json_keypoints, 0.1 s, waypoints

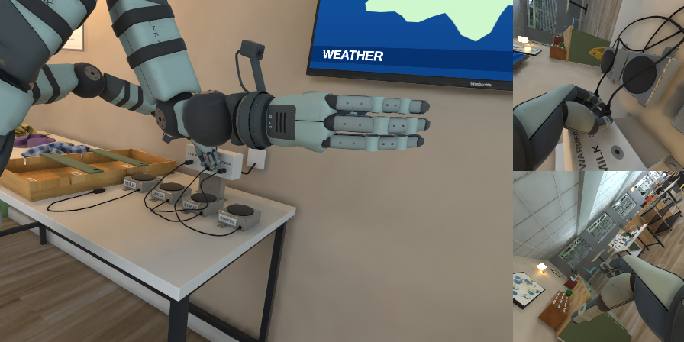R 392 -475 1199, 77 -63 13, -63 -77 0, 81, tips 13 -10 103, 18 89 104, 3 90 105, -11 90 102. L 707 196 951, 40 6 -92, -16 99 0, 13, tips 15 -28 104, 19 -55 106, 3 -53 105, -8 -36 47. Base. Camera 90 -586 1192, 72 65 -23, 69 -72 13
{"right": {"points": [299.5, -399.2, 1183.6, 423.4, -435.6, 1199.2, 359.7, -513.4, 1199.4], "thumb": [12.5, -10.3, 103.3], "index": [17.8, 89.0, 104.3], "middle": [3.3, 89.6, 105.3], "ring": [-10.6, 89.9, 102.2]}, "left": {"points": [659.7, 188.2, 1061.1, 704.6, 212.0, 951.1, 709.9, 179.2, 951.2], "thumb": [15.5, -28.1, 104.1], "index": [18.9, -54.6, 105.6], "middle": [3.2, -53.3, 104.9], "ring": [-8.4, -36.1, 47.0]}, "base": [0.0, 0.0, 0.000]}

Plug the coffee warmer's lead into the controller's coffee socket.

{"right": {"points": [300.4, -398.1, 1183.6, 424.3, -434.5, 1199.4, 360.5, -512.3, 1199.5]}, "left": {"points": [645.5, 188.7, 1081.1, 689.1, 220.8, 971.0, 697.2, 171.1, 971.3], "thumb": [14.2, -17.4, 104.2], "index": [19.4, -63.6, 105.7], "middle": [4.2, -62.7, 105.0], "ring": [-8.4, -34.6, 50.5]}, "base": [-0.4, 0.0, 0.000]}
